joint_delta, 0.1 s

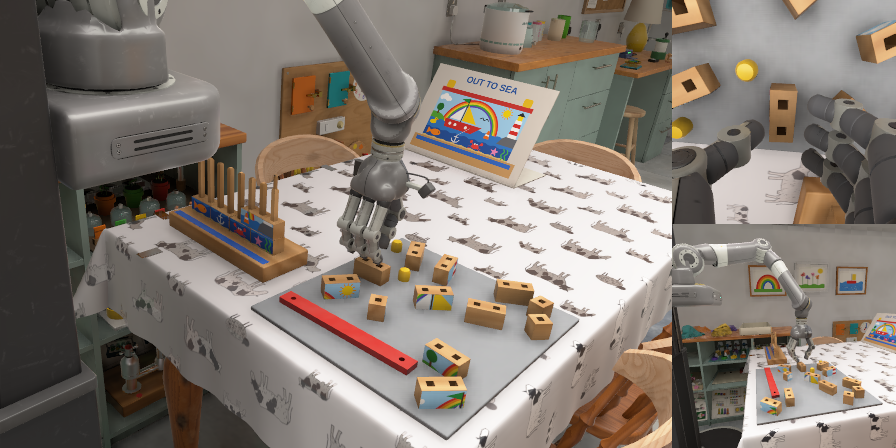R joints -30 69 -40 103 59 46 111, 565 -21 86, -3 0 -100, -100 -7 3, 38, tips 0 -31 176, 30 30 178, 0 30 178, -30 30 178. Torso joints 936. Base. Camera -275 -646 612, 68 59 -43, 68 -73 8

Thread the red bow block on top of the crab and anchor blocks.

R513531519480528481493501t500499501i500500500m500499500r500499500
